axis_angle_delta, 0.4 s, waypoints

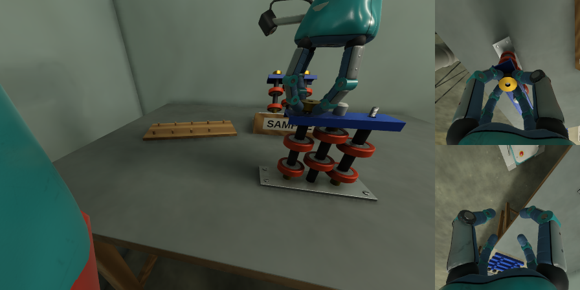R 356 -285 218, 0 0 -100, 94 33 0, 57, tips 0 -35 123, 35 0 123, 0 35 123, -35 0 123. L 406 117 158, -1 1 -100, 60 80 0, 24, tips 0 19 123, 18 0 123, 0 -18 122, -19 0 123. Base. Head 44 30. Camera 142 63 215, 62 60 -50, 69 -72 0

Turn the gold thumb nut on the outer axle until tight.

right position: -0.1 0.0 0.0; rotation: -0.38 -0.45 0.81 0.4; gripper: 5.7; thumb: 0.0 0.0 0.0; index: 0.0 0.0 0.0; middle: 0.0 0.0 0.0; ring: 0.0 0.0 0.0
left position: 0.0 -0.1 0.0; rotation: 0.00 0.00 -1.00 52.3; gripper: 0.9; thumb: 0.0 -1.3 -0.6; index: -2.0 0.0 -1.0; middle: 0.0 1.8 -0.9; ring: 2.0 0.0 -1.0
base: 0.0 0.0 0.0
